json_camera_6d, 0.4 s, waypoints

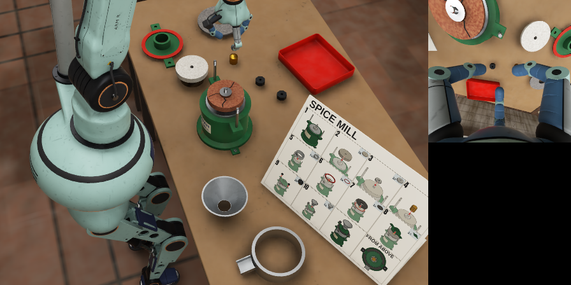R 48 -288 1475, 0 57 82, -23 -80 55, 48, tips 0 -34 136, 27 16 133, -27 16 133. Base. Camera 1275, 0 -58 -82
{"arm": {"position": [0.048, -0.288, 1.475], "rotation": [-0.972, 0.191, -0.136, -0.235, -0.800, 0.553], "gripper": 0.048, "thumb": [0.000, -0.034, 0.136], "index": [0.027, 0.016, 0.133], "middle": [-0.027, 0.016, 0.133]}, "base": [0.000, 0.000, 0.000]}

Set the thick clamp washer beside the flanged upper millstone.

{"arm": {"position": [0.038, -0.218, 1.417], "rotation": [-0.998, -0.054, 0.032, 0.063, -0.816, 0.575], "gripper": 0.037, "thumb": [0.000, -0.028, 0.134], "index": [0.020, 0.012, 0.129], "middle": [-0.020, 0.011, 0.129]}, "base": [-0.001, 0.000, 0.000]}
